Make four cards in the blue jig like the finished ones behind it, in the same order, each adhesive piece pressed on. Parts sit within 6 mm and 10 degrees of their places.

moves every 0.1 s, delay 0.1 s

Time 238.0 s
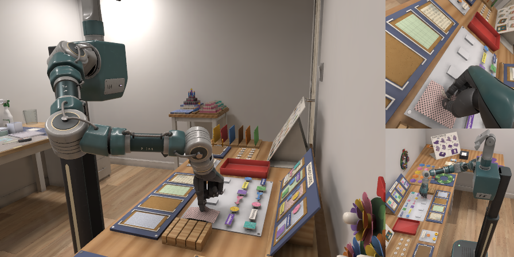C512 R501597439493598484533518593000t515537625i517552625m506543574r490540566l479539560e420532417

Rt500505498i500494498m500500498r500500498l500501498
R499499501m500500497r500500497l501500497
Rt500506498i501493498m500500497r500500497l501500497
R499497501m500500497r500500497l501500498
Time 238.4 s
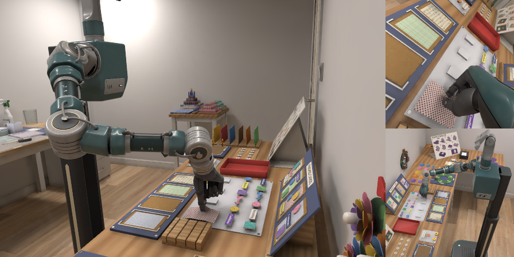C512 R501597439493598484533518593000t515539624i517550625m506544571r490540563l479539557e420532417

R499496501m500500497r500500497l500500498
R499494500m500500497r500500497l500500498
R499491499t501506498m500500497l500501498
R498488497
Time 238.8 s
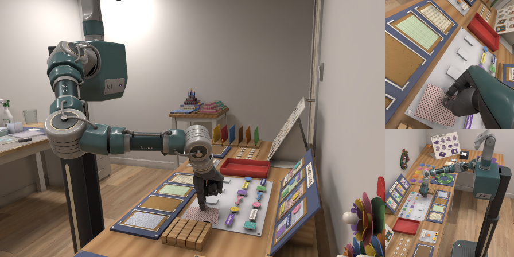C512 R501594439493598484533518593000t515538624i517550625m506544568r490540560l479540554e420531417

R497485494m500501498r500501499l500501499
R495482492
R492478492500501500500
R487476495r499501499
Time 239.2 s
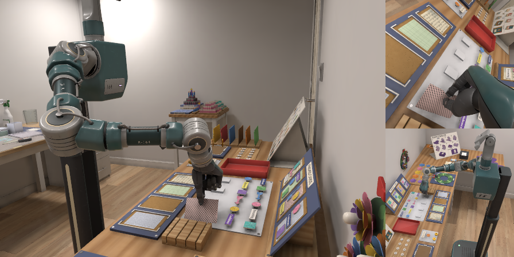C512 R499587435493598484534518592000t515539624i517550625m506545566r490541559l479541553e417528414

R476484504500503500500
R464495515500505500500
R459500520500505500500
R459501521500505500500
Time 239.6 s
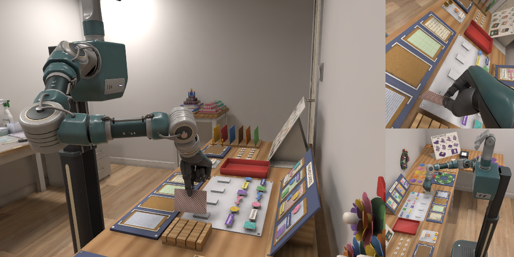C512 R488583438492598484539518591000t515539624i517550625m506545566r490542559l478541553e403525409

R460502521500506501500e466484492
R461502520500506501500e467480492
R466501518500505500500
R472501515500503500500
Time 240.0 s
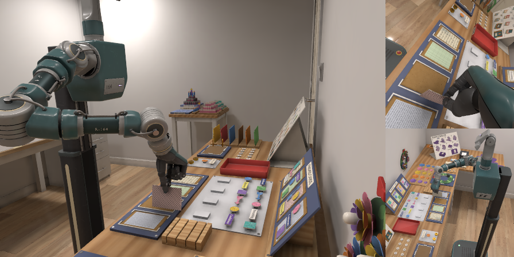C512 R470584445490598484546519587000t515539624i517550625m506545566r490542559l478541553e390517405

R484500509
R495500503501501500500
hold
hold
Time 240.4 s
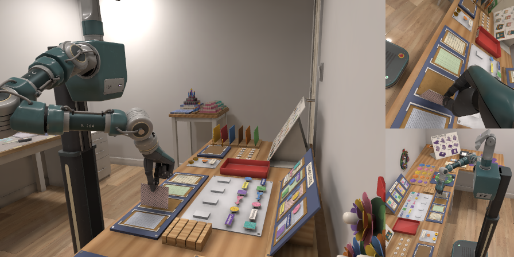C512 R465584448490598485548518586000t515539624i517550625m506545566r490542559l478541553e386515404

R502504506
R504508511t501504499i501496499
R506509514t501503499m500499501r500500501
R506507514i500497499l501500501
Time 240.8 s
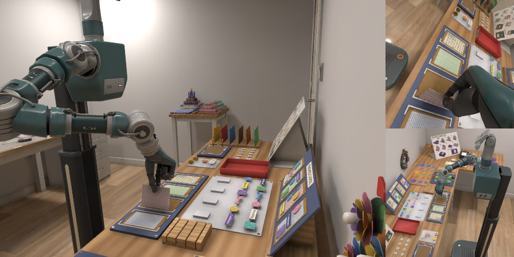C512 R466586451490598485548518586000t515538624i517551625m506545566r490542559l478541553e389519406

R504507513t501503499m500500502
R504508512m500500502r500500501l501499502
R503509511i500499499r500500502
R503509510m500500501
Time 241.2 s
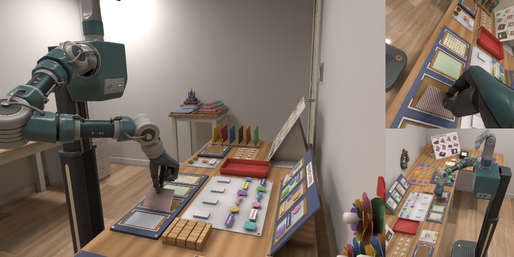C512 R468590456490598485548518586000t515537624i517549625m506544568r490541561l479540555e391523408

R502510508m500500501
R502510506t501504499
R501510504
R500508503i500501500m500500501
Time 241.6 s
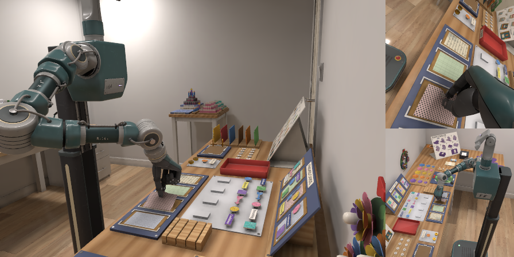C512 R469594458490598485548518586000t515537624i517548625m506544569r490541562l479540556e393527409

R500505503l500500501
R500503502
R499502501
hold
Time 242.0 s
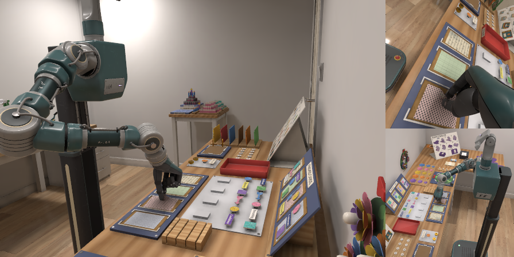C512 R469597459490598485548518586000t515536625i517548625m506544570r490541562l479540556e393528410

hold
hold
R501499503499501500500
R501499504500502500500
